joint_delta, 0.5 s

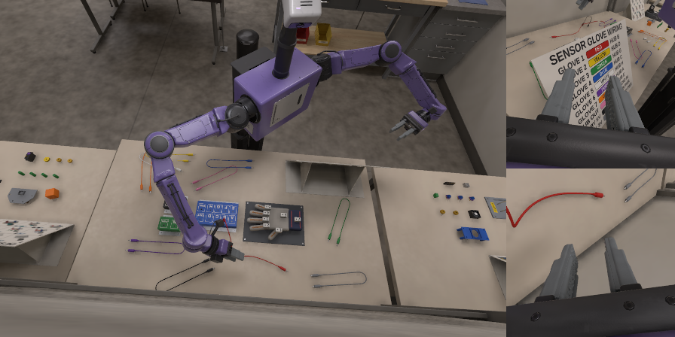R joints 58 105 94 97 -19 -46 12, 447 -522 970, 59 42 -68, 45 53 72, 34. L joints 122 57 25 68 54 -120 102, 499 343 1122, -15 -96 -24, -99 15 0, 38. Torso joints 821. Base. Camera 553 -604 1960, -33 34 -88, 63 77 6

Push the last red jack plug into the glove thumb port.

R468355568442399619999500 L500500500500500499500500 B500500500
